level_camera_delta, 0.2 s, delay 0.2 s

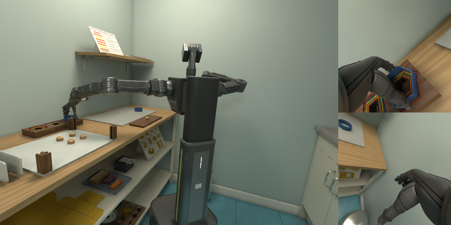R 270 179 1674, 0 100 0, -40 0 92, 81, tips 13 -10 103, 18 89 104, 3 90 105, -11 90 102, -24 88 86. L -674 340 1231, -1 100 0, 92 1 -38, 76, tips 13 5 105, 19 -84 106, 5 -83 106, -8 -36 47, -18 -35 43. Base. Camera 406, 1 22 98, 100 -6 0

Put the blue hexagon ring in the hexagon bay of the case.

R500500500 L500503500500500500485t500487502i499505502m500509500r500500500l500500500
